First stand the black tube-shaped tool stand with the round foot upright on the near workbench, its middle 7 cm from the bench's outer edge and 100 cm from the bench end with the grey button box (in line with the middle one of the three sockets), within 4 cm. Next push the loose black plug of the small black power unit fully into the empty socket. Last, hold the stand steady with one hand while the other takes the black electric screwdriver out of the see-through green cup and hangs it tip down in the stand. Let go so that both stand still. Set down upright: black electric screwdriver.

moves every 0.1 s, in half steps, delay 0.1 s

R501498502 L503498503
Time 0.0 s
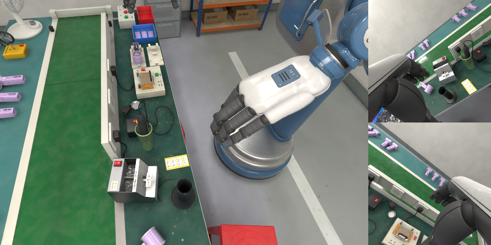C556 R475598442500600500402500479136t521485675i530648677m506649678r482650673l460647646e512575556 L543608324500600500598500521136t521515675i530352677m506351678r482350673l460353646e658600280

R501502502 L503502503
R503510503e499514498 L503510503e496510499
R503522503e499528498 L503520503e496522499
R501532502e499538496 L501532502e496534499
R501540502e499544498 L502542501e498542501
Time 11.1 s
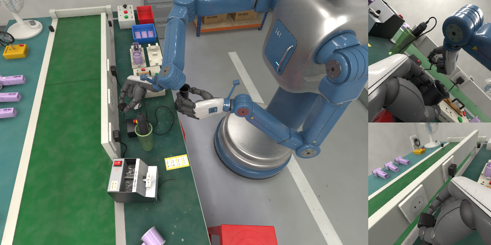C556 R439684396444572458446507584017t522540677i523590678m509564589r486561579l469560572e507629505 L507687418431517570571500570037t521462676i529405678m505404678r482404673l460406655e665734376

hold
hold
R503494503 L503494503
R503492503
hold
hold
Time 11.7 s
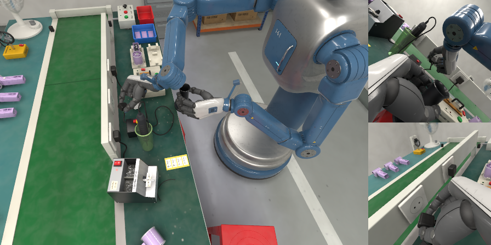C556 R439684396444572458446507584017t522540677i523590678m509564589r486561579l469560572e507629505 L507686418431517571572500570037t521462676i529405678m505404678r482404673l460406655e665734376

hold
hold
L491498510498500499500e478500481
L479502517494500500500e461500470
L464502509494500500500e449500475
L455498498496500499500e443500482
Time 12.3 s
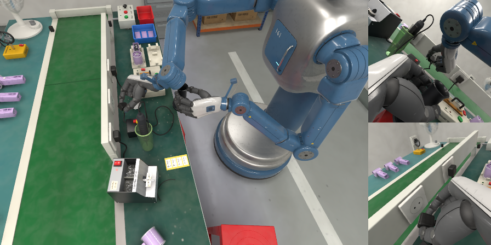C556 R439684396444572459446507584017t522540677i523590678m509564589r486561579l469560572e507629505 L504688421431519570572502570037t521462676i529405678m505404678r482404673l460406655e662734373

L449494488e440498483
L449494484e440498483
L449494482e443498482
L451492482e446496485
L461494485e459496491
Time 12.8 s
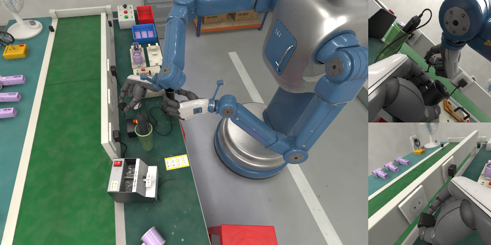C556 R439684396444572458446507584017t522540677i523590678m509564589r486561579l469560572e507629505 L489688417432520570572502569037t521462676i529405678m505404678r482404673l460406655e647734369

L475500491t502477494i500513497m501507498r501504499e472496494
L489502495t501492498i500505499m500503499r500501500e486500498
Rt506533489 Lt499500500i500499500m500499500r500499500e493500502
Lt499500500l500499500
Lt500499500i500499500m500498500r500498500l500498500
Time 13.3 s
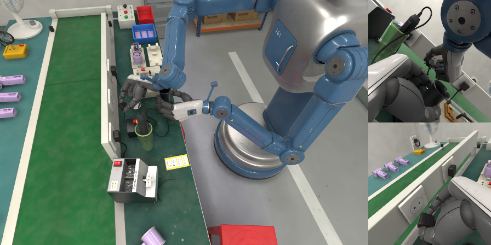C556 R439683396444572458446507584017t523539677i523590678m509564589r486561579l469560572e507629505 L484688415432520570572502569040t521465677i529404678m505403678r482404673l460406655e641733367

R502498501 Lt501499500i500499500
Lt501501499i500497500m500497500r500497500l500496500
Lt500505499i500493500m500494500r500493500l500491500
Lt500510500i500491500m500491500r500490500l500486500
Lt500511500i500491500m500491500r500491500l500487500
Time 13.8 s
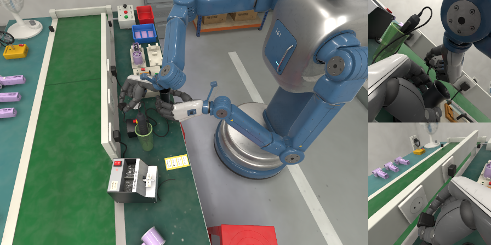C556 R439684396444572458446507584017t523539677i523590678m509564589r486561579l469560572e507629505 L484689415431520570572502570050t521469676i529398678m505398678r482397673l460398655e641733367

Lt500506500m500495500
Lt500501500
hold
Ll501500500
Rt503533489
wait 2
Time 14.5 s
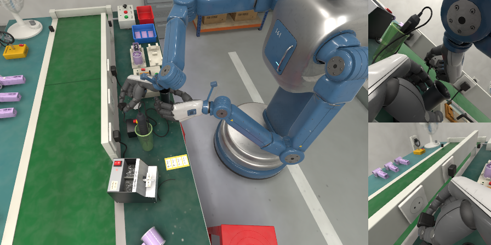C556 R439684396444572458446507584017t523539677i523590678m509564589r486561579l469560572e507629505 L484689415431520570572502570064t521476676i530391678m505391678r482390673l461387655e641733367

L513496489t500503500i500497500m500497500r500497500l500497500
R502496501 L526494474
R504492495497504503500e501496488 L542490456
R506490487492510506500e503490474 L553488444e549484437
R508486479489514509500e505484460 L563488432e562476426
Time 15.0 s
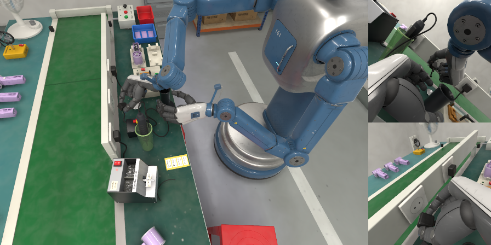C556 R439683396443571458447507584017t523539677i523590678m509564589r486561579l469560572e507628504 L489688410431520570572502570069t521479676i530388678m505388678r482388673l461385655e647732362

R507486475488516513500e508478450 L566488427e572468420
R508486471488518513500e510478443 L569488426e575460419
R507484475488520513500 L569488426e578454420
R506486479487520515500e514524450 L568486428e582446423
R505490483489518516500e515532452 L566486427e584438424
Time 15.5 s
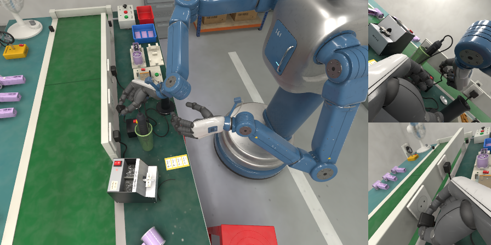C556 R440680389429559461460511591017t523540677i523590678m509564589r486561579l469560572e509624492 L506685389431520570572502570070t521479676i530388678m505388678r482388673l461385655e667723342

R506492485489518518500 L567486425e586430429
R505492489488518520500 L569486426499500502500e589422434
R508494494490516520500 L569488426e590414438
R509494498490516520500 L566488427e586408445
R510494503492516523500 L560488436e575412455
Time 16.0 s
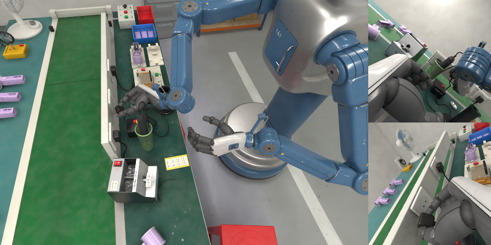C556 R440677385417545468472514595017t522540677i523590678m509564589r486561579l469560572e512630481 L522683370431520570571502570070t521479676i530388678m505388678r482388673l461385655e692703323

R511498505492514523500 L550488448e562422465
R510500509494514523500 L536492462e542442474
R509498511494514523500 L523494475
R509498513495514524500 L511496489
R506498516497512524500 L505496497
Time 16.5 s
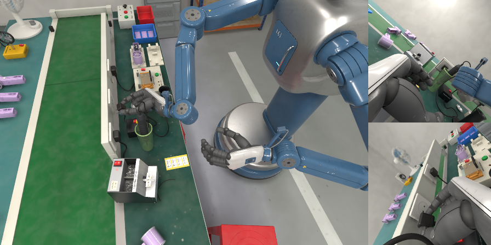C556 R442676386406525478482516597017t522540676i523590678m509564589r486561579l469560572e515635475 L535681355431520570572502570070t521479676i530388678m505388678r482388673l461385655e708684314

R501498519499510525500
R494500521499510525500
R493506525501510527500e515512477
R492514527501508527500e515506477
R489520530501504525500e512510480
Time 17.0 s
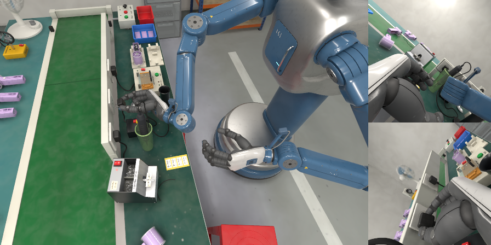C556 R441676392401500489489513599017t522540676i523590678m509564589r486561579l469560572e518639470 L536680354431520570572502570070t521479676i530388678m505388678r482388673l461385655e708683314

R489526532502504523500e513516483
R493522525501502517500e511518482
R498514516501502511500e510514486
R499506510500502506500e508510492
Re506508493
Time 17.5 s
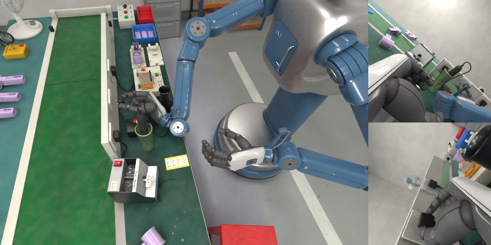C556 R439680398402482491489509599017t522540677i523590678m509564589r486561579l469560572e520641467 L536681354431520570572502570070t521479676i530388678m505388678r482388673l461385655e708683314

hold
hold
hold
hold
R501498502
R501500504
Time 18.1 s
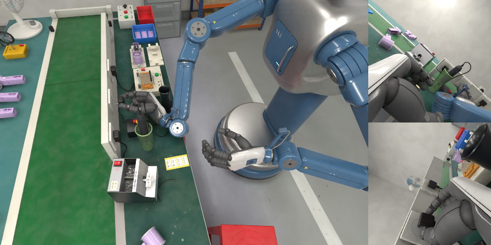C556 R439681399402480491489508599017t522540677i523590678m509564589r486561579l469560572e520641466 L536680354431520570572502570070t521479676i530388678m505388678r482388673l461385655e708683314

hold
hold
hold
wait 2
R499496502498500501500t506545482i507458481
R498494501497498503500t506548480i507455479
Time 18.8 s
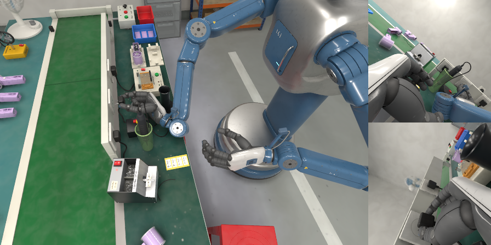C556 R439682399402480491489508599017t523540677i523590678m509564589r486561579l469560572e520642466 L536680354431520570572502570070t521479676i530388678m505388678r482388673l461385655e708683314

R498492501495498505500t506550478i509453478
R499492504495498505500
R497492503497498503500
R495494503497498503500t505549479
R493494502497498503500
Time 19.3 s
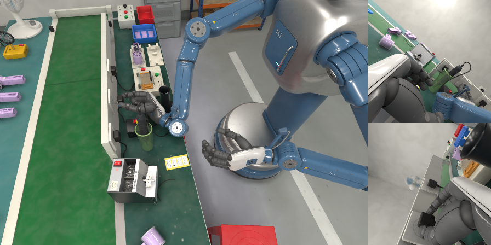C556 R438681399403477490487511599015t523541676i521591678m509564589r486561579l469560572e520641467 L536680354431520570572502570070t521479676i530388678m505388678r482388673l461385655e708683314

R492496500
R490496499500498500500
R492498500500498500500
R489498501500496500500
R485500502
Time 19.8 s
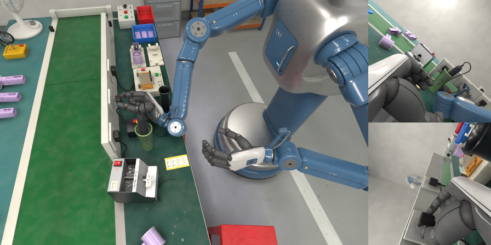C556 R436680399404476489486512598015t523541676i521591678m509564589r486561579l469560572e520641467 L536680354431520570572502570070t521479676i530388678m505388678r482388673l461385655e708683314

R485500500498496499500
R484500500498496499500
R482498499 L501498502
R482498499498498499500
R482498499
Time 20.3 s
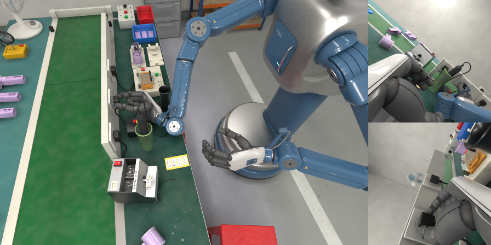C556 R434680398404476486483512598015t522541676i521591678m509564589r486561579l469560572e520641467 L536680354431520570572502570070t521479676i530388678m505388678r482388673l461385655e708683314

R478498498
R476498497
R472498496
R470498496
R469498498
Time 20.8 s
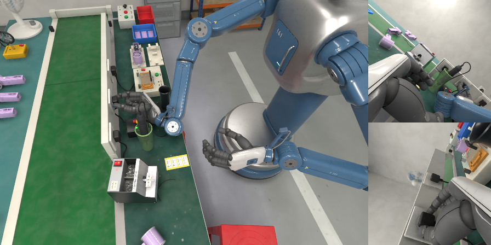C556 R432680398404476486482512598015t522542676i521592678m509564589r486561579l469560572e520641466 L537680354431520570572502570070t521479676i530388678m505388678r482388673l461385655e708684314

R466498497
R499500502500500500500
R499498504t504547480i509450477
hold
hold
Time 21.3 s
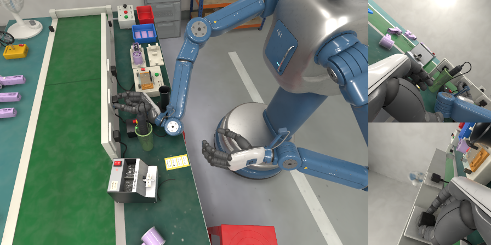C556 R432681398404476485482511598015t523542676i522592678m509564589r486561579l469560572e520641466 L536681354431520570572502570070t521479676i530388678m505388678r482388673l461385655e708684314

R495498503 L503496503
L503498503
R501496502500500500500
hold
hold
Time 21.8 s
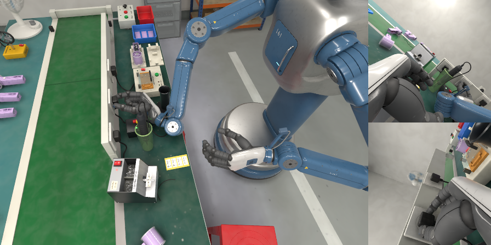C556 R433681398404476485482511598015t523542676i522592678m509564589r486561579l469560572e520641466 L536681354431520570572502570070t521479676i530388678m505388678r482388673l461385655e708683314

hold
Rt503539485i506459483
Rt501515496i502484496
Rt500500499i499500500
Rt499500500i499501500
Rt500500499i500501500
Rt500501500i500501500
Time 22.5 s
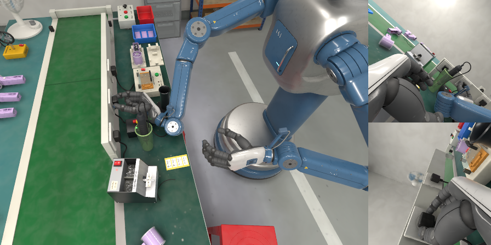C556 R433680398404476485482512598019t522539676i522594678m509564589r486561579l469560572e520641466 L536680354431520570572502570070t521479676i530388678m505388678r482388673l461385655e708683314

Rt500499500i500502500
Rt500494500i500506499m500499504r500499502l500499502
Rt500490500i500509499m500499508r500495505l501496504
Rt499490500i499510500m500499508r500499507l500498506
Ri499506500m500500509r500499505l502497506
Ri500501500m500499508r500502506l501499508
